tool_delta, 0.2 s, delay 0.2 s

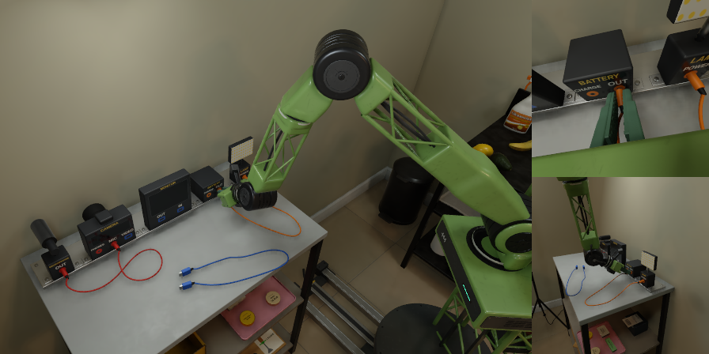R -84 960 1030, -50 58 65, 75 -9 66, 10. Base. Camera 1000, 5 65 76, 100 -7 0

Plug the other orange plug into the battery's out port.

R507499513500501500490
